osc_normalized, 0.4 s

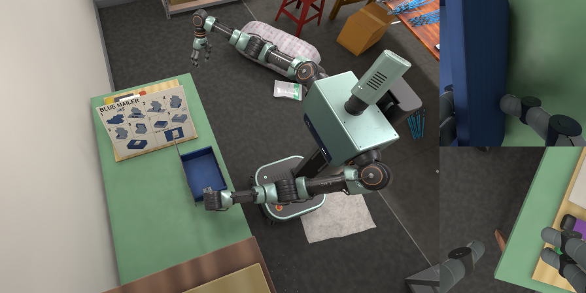R 434 -677 957, 10 29 -95, 87 43 22, 57, tips 0 -38 145, 12 36 147, -12 36 147. L 621 32 796, -2 -26 -97, -1 97 -26, 15, tips 0 -4 140, 12 -36 147, -12 -36 147. Base. Camera 695 320 2038, -16 -40 -90, -94 33 2

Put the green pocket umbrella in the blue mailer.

[-0.307, 0.027, -0.517, -0.180, 0.215, 0.543, 0.09, 0.000, 0.000, 0.000, 0.000, 0.000, 0.000, 0.000, 0.000, 0.000, -0.017, 0.099, 0.347, -0.065, 0.020, 0.048, 0.13, 0.000, 0.113, 0.019, 0.000, 0.024, -0.001, 0.000, 0.027, 0.000, 0.000, 0.000, 0.000]
